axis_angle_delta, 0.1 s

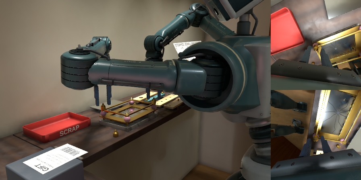R 347 17 937, 1 0 -100, 90 44 1, 32. L 456 193 937, 1 0 -100, -56 -83 -1, 32. Base. Camera -194 821 1191, 60 -76 -23, -79 -62 -2

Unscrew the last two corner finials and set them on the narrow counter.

right position: -0.1 -0.1 -1.0; rotation: -0.57 -0.33 0.76 0.1
left position: 0.0 0.0 -1.1
base: 0.0 0.0 0.0
